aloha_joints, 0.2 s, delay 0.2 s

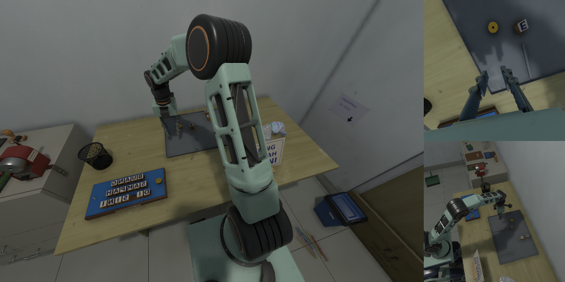R joints -3 36 22 89 -15 58 36, 547 166 80, -1 0 -100, -14 -99 0, 37. Torso joints 221. Base. Camera -5 114 604, 63 -18 -76, -28 -96 0
[-0.046, 0.632, 0.377, 1.546, -0.254, 1.018, 0.629, 0.27, 0.221, 0.000, 0.000, 0.000]

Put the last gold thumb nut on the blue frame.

[0.067, 0.883, 0.516, 1.163, -0.420, 1.193, -0.091, 0.27, 0.221, 0.000, 0.000, 0.000]
